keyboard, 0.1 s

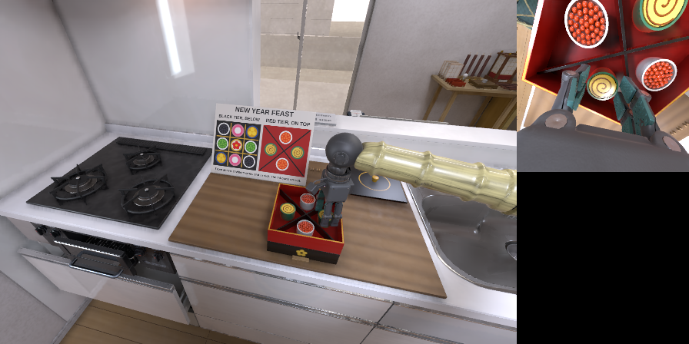R 210 537 482, 0 100 0, -4 0 100, 53. Base. Camera 650, 0 61 79, 100 0 0

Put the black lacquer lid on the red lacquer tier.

> d1 r6
